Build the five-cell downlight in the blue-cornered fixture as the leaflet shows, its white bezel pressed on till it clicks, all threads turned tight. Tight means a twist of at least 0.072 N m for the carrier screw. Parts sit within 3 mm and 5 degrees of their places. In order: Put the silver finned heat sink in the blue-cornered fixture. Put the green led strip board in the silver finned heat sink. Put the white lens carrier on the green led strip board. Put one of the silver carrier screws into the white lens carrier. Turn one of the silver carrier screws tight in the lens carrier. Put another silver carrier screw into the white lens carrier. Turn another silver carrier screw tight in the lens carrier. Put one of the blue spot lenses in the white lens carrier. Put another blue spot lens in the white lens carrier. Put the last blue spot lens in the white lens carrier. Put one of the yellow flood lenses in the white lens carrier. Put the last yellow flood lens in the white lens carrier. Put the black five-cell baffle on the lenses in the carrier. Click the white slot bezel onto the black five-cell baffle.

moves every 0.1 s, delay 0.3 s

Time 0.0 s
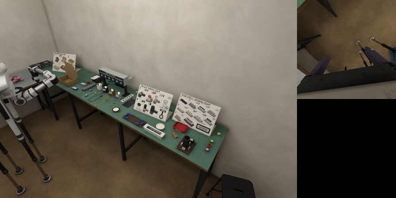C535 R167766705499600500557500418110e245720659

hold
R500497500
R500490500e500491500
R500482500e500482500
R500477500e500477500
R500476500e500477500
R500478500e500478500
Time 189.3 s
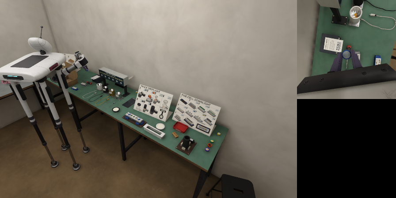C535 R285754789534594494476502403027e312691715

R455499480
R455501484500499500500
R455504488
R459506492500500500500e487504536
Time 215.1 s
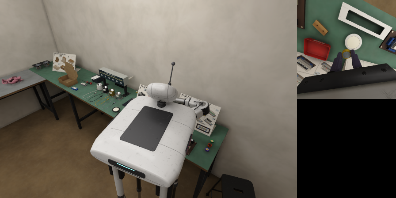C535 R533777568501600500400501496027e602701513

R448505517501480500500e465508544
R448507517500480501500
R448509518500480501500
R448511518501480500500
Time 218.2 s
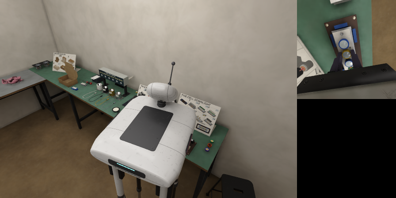C535 R469798591500600500440500420027e552721559

R500494500501500500503
R500485500
R501474501500497499500
R503466504499492499500
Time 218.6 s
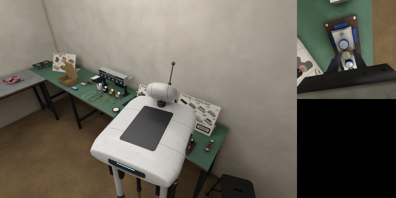C535 R469799591500600500440500420044e552721559

R505459507499487499500
R508454510499483498500
R508452511499481498500
R508451511499480498500
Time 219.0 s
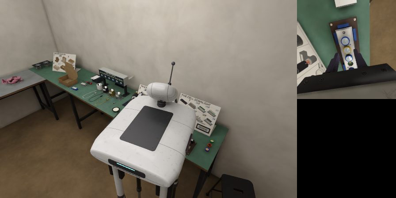C535 R470787592500600500447500415044e553715558

R509451511499479498500
R509452511499478498500
R509453512500475498500
R510453513500473498500
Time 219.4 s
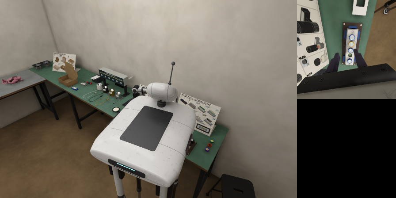C535 R473766597503600500473500404044e552706556

R511458514500472497500
R511464514500472498500
R508475511500478499500
R504489505501490499500
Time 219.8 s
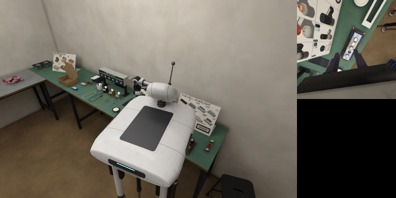C535 R478745602505600501511500401044e550699554

R500498501
hold
hold
hold
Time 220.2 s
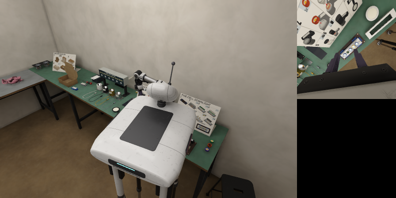C535 R480737606507600503535501406044e549697553

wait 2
B500502499
B499505498
B499507497
B499509496
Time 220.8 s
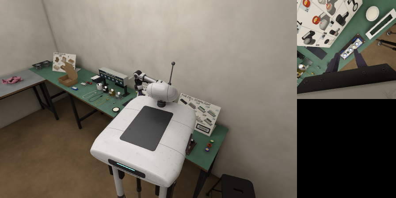C535 R480737606507600503535501406044e549697553

B499511495
B499513495
B498514494
B498516493
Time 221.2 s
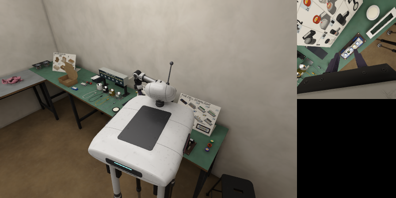C535 R479737607507600503534501406044e547697554

B498518492
B498520492
B498521491
R500500500 B498523490
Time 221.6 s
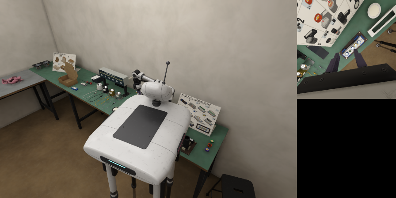C535 R476737610507600503532501405044e543697555

B497525489
B497527488
B497528488
B497529488
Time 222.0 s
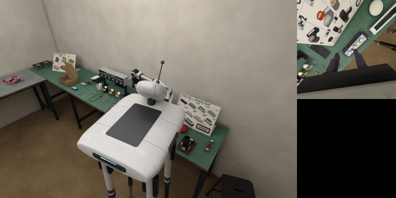C535 R472737614507600503529501404044e538697557

B497531487
B497533486
B497534485
B496535485
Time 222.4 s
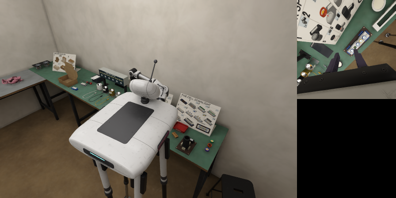C535 R468737619507600503525501403044e531697560

B496537484
B496538484
B497539483
B496540483
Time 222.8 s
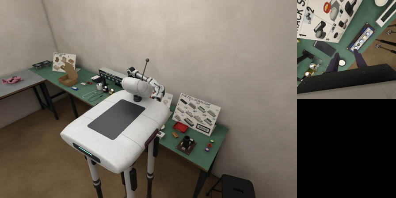C535 R463737625507600502521501402044e523697563

B496541482
B496542482
B496543482
B496543481
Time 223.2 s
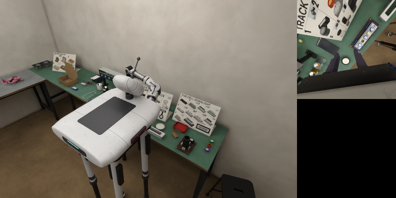C535 R457737633507600502516501401044e514697568

B496544481
B496545481
B495546481
B495546480
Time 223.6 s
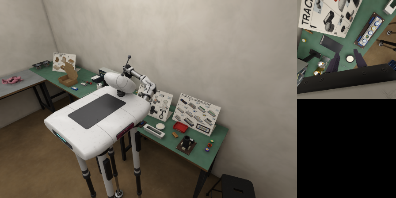C535 R451737642508600502510501401044e505697573

B496546480
B496546480
B496547480
B495547480
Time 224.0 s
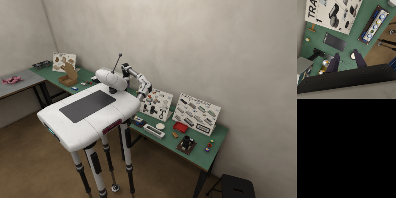C535 R446737651508600501504501400044e495697580

B495547480
B496547479
B496547479
B496547480
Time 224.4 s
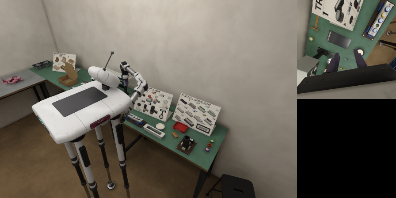C535 R441737661508600501498501400044e486697587

B495546481
B495546480
B496546480
B496545480
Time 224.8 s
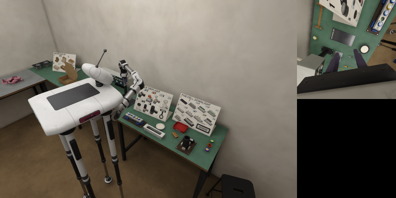C535 R437737671508600500492501400044e477697594

B496544481
B496544481
B496543482
B496542482
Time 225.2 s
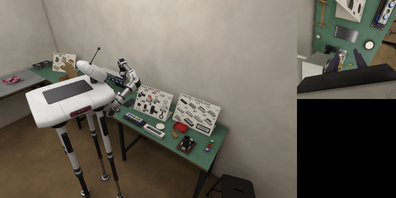C535 R433737681508600500486501401044e469697602

B496542482
B496541482
B496539483
B496538484
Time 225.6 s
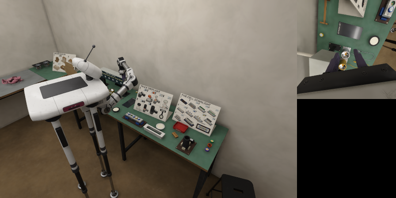C535 R431737691508600499481501402044e462697610

B496537484
B496536485
B496535485
B497534486
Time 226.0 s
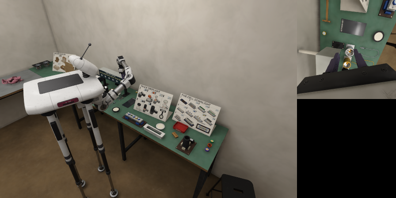C535 R428737700508600499476501403044e455697617

B497532486
B497530487
B497529487
B497527488
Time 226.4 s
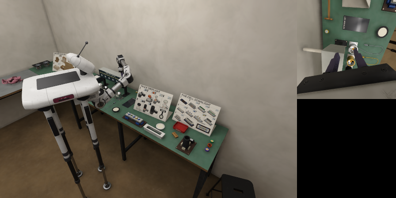C535 R427737708508600499472501404044e450697624

B497526489
B498524490
B498523490
B498521491
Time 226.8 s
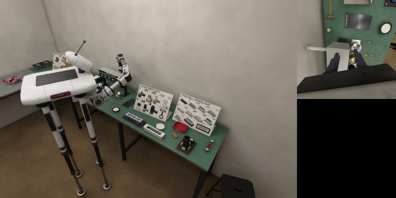C535 R426737714508600498468501405044e446697630

B498519492
B498517493
B498515494
B498513494
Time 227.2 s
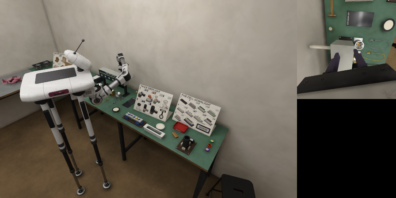C535 R425737719508600498466501406044e443697634

B499511495
B499509496
B499508497
B499506497
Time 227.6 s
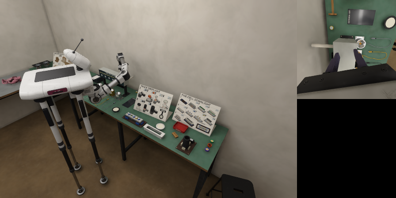C535 R425737722507600498464501407044e442697637

B500504498
hold
hold
hold
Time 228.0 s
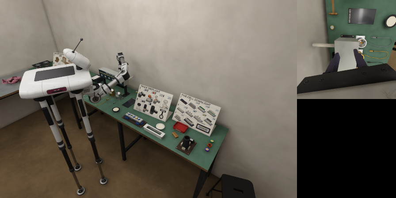C535 R425737724507600498463501407044e441697638

hold
R513500504500486499500
R526501508499473498500
R532505510499468498500
R532510511500468498500
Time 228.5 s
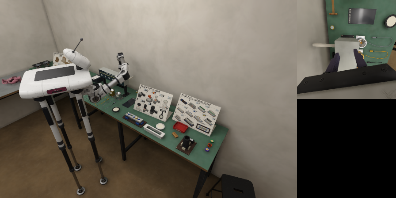C535 R426737724508600498465501406044e441697638

R534515511501468498500
R535521511501467498500
R535528509501467498500
R533536507502469498500
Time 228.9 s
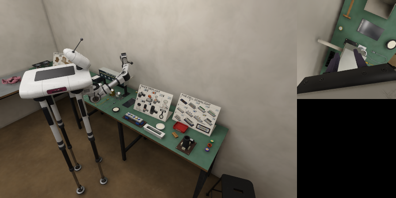C535 R439740728510599502512501401044e443702639

R530542504502471498500
R525546500502473498500
R519549498502476498500
R515550498502478499500
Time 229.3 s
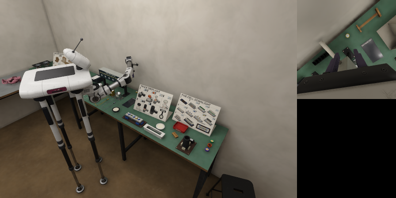C535 R454753732510599510556502417044e447711636

R510551501502479498500
R507550504502481497500
R502540507501485498500
R499529507501490498500
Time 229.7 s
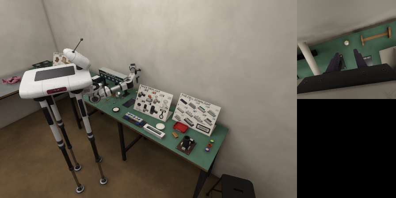C535 R462774731508598516582503442044e452723632

R498518506501494498500
R499511504500496499500
R500505502
hold
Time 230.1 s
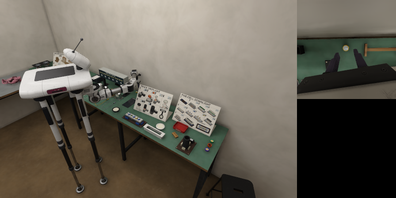C535 R462790734508598519592501460044e452731633

hold
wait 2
R498516500
R497531501
R498534501
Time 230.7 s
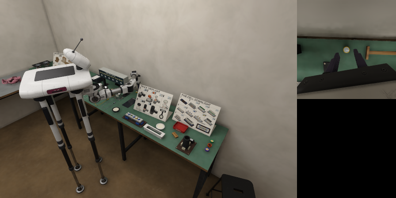C535 R462792735508598519593500462044e451731633

R499527500
R500519500
R500513500
R500507500
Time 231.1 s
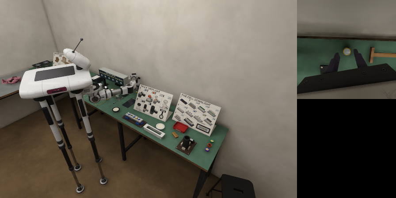C535 R462804735508598519593500462044e451737634

hold
R500500500
R500500500500500499460
R500500500500500499460
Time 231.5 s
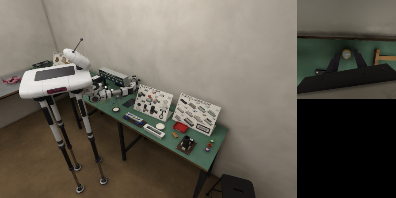C535 R461809735508598519592500462044e450739634

R500500500500500500460
hold
R500500500500500500467
hold
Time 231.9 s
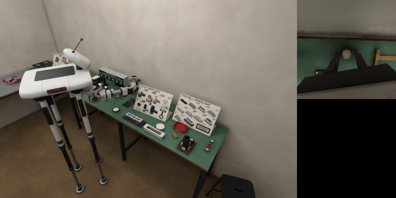C535 R461809735508598519592500462033e450739634

hold
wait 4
R500494500
R500487498500502500500
R501479487501511500500
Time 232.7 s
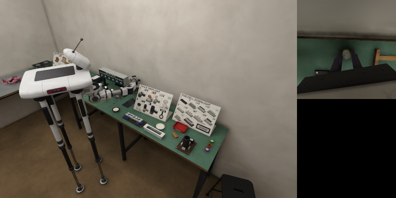C535 R461809735508598519592500462027e450739634

R502473474501520501500
R504472464500527501500e514484469
R504475460500531501500e513486468
R502479460500533501500
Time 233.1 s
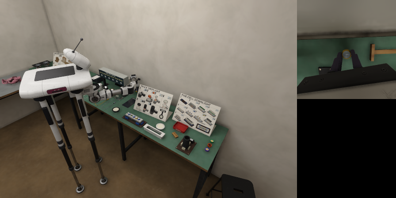C535 R462800730511598519585500448027e454734628

R501480460500534501500
R499485461500534501500
R497488462500533501500
R494492464500533500500
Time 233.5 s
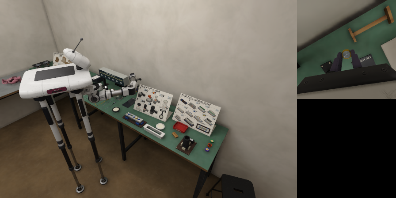C535 R463790713518598512552501414027e458728615

R492495465499533500500
R491497466499534500500
R491497466499534501500e502500483
R490496467499533501500
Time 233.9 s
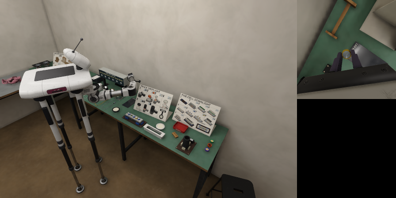C535 R461786697521598503505502400027e460724605

R490495467500533500500
R490494466500533500500
R490494466500533500500
R491494467499533500500
